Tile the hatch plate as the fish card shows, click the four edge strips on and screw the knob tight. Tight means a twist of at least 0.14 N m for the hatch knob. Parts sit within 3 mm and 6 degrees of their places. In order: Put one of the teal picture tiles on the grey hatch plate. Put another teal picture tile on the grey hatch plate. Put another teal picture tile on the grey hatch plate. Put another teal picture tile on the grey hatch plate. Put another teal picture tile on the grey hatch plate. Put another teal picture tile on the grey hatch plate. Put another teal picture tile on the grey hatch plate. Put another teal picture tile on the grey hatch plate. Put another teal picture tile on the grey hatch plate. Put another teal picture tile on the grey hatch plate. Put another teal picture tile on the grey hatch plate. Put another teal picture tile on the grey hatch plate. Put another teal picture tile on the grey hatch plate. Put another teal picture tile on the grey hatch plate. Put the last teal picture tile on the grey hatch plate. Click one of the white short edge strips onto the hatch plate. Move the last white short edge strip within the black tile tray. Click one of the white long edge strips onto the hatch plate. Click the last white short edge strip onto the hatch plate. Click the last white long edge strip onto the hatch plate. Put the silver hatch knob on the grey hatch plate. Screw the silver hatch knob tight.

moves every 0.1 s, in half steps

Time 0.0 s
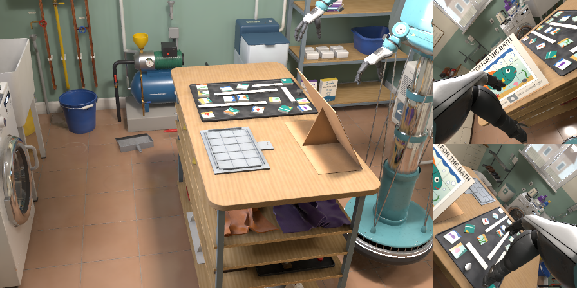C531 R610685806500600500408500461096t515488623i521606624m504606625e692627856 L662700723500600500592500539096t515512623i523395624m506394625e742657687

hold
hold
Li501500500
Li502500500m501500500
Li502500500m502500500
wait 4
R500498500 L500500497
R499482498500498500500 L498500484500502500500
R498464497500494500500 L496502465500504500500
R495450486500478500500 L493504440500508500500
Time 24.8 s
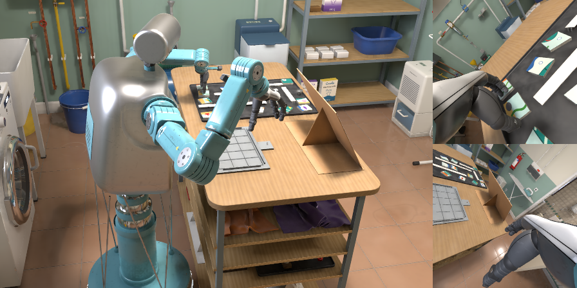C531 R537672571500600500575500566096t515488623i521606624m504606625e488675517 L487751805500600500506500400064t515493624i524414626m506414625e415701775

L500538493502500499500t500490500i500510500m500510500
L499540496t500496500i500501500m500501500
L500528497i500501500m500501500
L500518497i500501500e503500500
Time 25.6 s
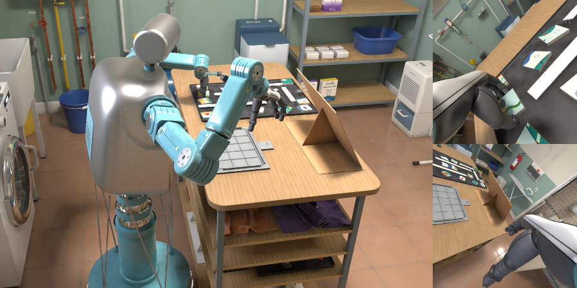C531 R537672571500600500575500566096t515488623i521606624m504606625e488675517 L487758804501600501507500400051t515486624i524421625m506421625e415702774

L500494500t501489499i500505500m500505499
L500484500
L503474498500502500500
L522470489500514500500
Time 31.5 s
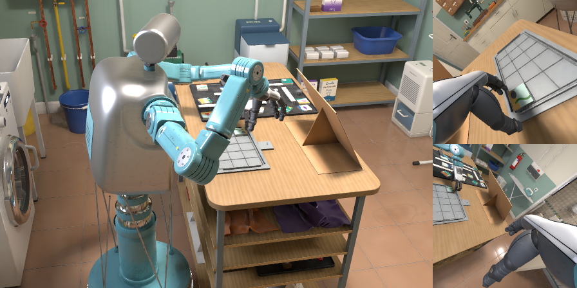C531 R537672571500600500575500566096t515488623i521606624m504606625e488675517 L533748716496600508459491591074t515498624i524409626m506409625e463714756

L548488587495440496500e480484523
L548494594495438496500
L547498602496436495500
L545504606496436495500
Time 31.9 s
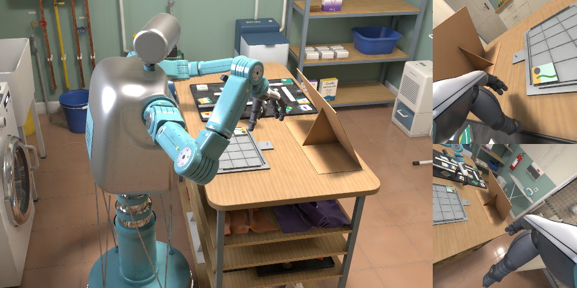C531 R537672571500600500575500566096t515488623i521606624m504606625e488675517 L543747736496600503423495564074t515498624i524409626m506409625e460711760

L540508613498438494500
L536512611498442494500
L528516597499452496500
L519520576501462494500
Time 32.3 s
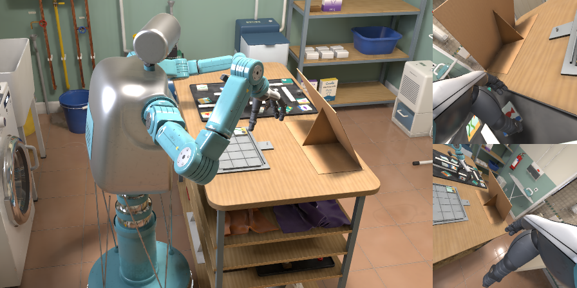C531 R537672571500600500575500566096t515488623i521606624m504606625e488675517 L550750757499600500405499531074t515498624i524409626m506409625e458710761

L513520550502474496500
L506520528502486499500
L504512512
L501506504
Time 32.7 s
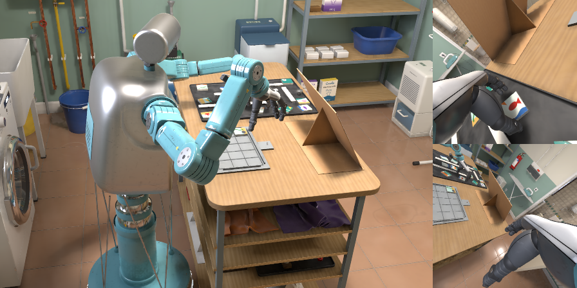C531 R537672571500600500575500566096t515488623i521606624m504606625e488675517 L552753762500600500402500522074t515498624i524409626m506409625e458711761

hold
hold
L500512500499498498500t500494500i500505500m500506500
L500524500t500488500i500510500m500511500
L498528501500500497500t500488500i500511500m500512500
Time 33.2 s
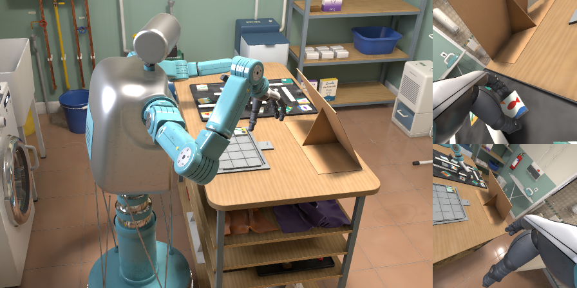C531 R537672571500600500575500566096t515488623i521606624m504606625e488675517 L552755762501600500402501521063t515492624i524414626m506414625e458712761

L500522500t500495500i500506500m500506500
L500512500t501497500i499501500
Lt501493499i499501499m500502499
Lt501490499i499503499m500503499
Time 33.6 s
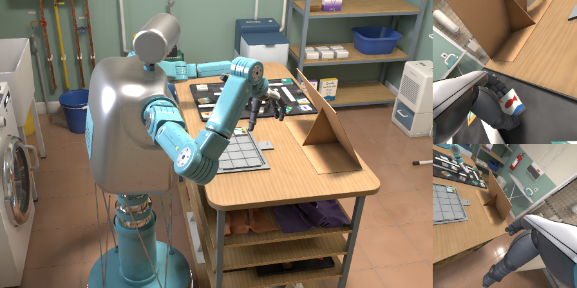C531 R537672571500600500575500566096t515488623i521606624m504606625e488675517 L552757762502600500402502521052t515487624i523419625m506420625e457713760

L500504500
L500500500t500489499i500505500m500506499
L500494500
L500484500t500489499
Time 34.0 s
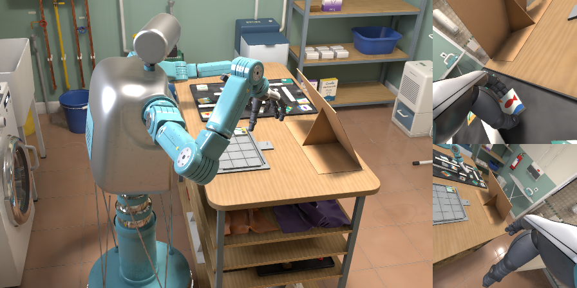C531 R537672571500600500575500566096t515488623i521606624m504606625e488675517 L552757762501600500402501521050t515486624i523420625m506421625e457713761

L500474500
L500470500
L500472500
L500482500
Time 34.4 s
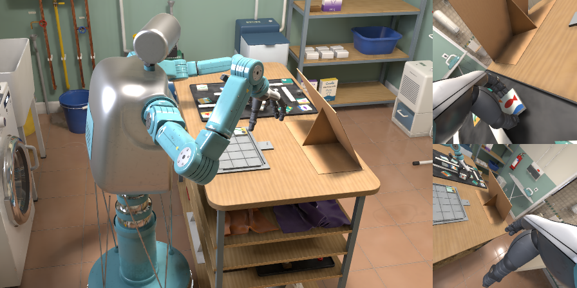C531 R537672571500600500575500566096t515488623i521606624m504606625e488675517 L552752762502600500402502521050t515486624i524420625m506421625e457711761

hold
hold
hold
Le499486508
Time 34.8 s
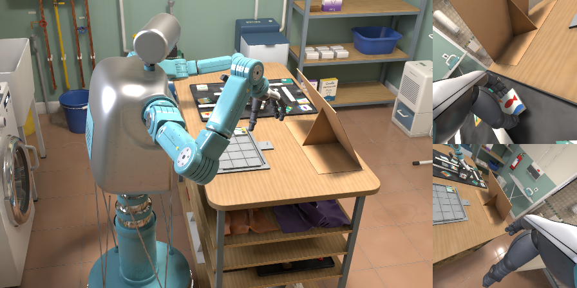C531 R537672571500600500575500566096t515488623i521606624m504606625e488675517 L552751762501600500402501521050t515486624i524420625m506421625e457711762

Le496472515
Le496464518
Le496464515
Le498464514
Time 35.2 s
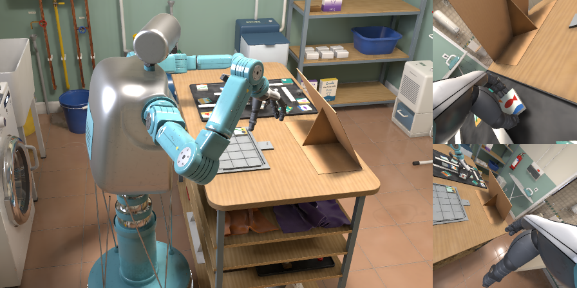C531 R537672571500600500575500566096t515488623i521606624m504606625e488675517 L552751762501600500402501521050t515486624i524420625m506421625e457704765

Le501464512
Le500464510
Le503464508
L499500498e505466506
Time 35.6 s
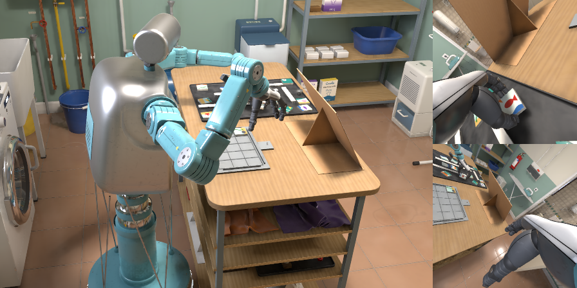C531 R537672571500600500575500566096t515488623i521606624m504606625e488675517 L552751762501600500402501521050t515486624i524420625m506421625e457697767

Le504464505
Le505466504
hold
hold
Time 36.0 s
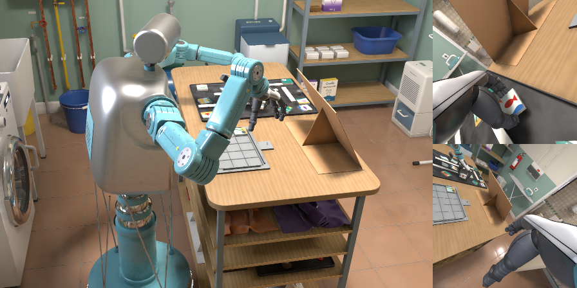C531 R537672571500600500575500566096t515488623i521606624m504606625e488675517 L552751762502600500402502521050t515486624i524420625m506421625e457691768

L500500500
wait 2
L496494485500500503500
L492488466500498503500
L485486444500494503500
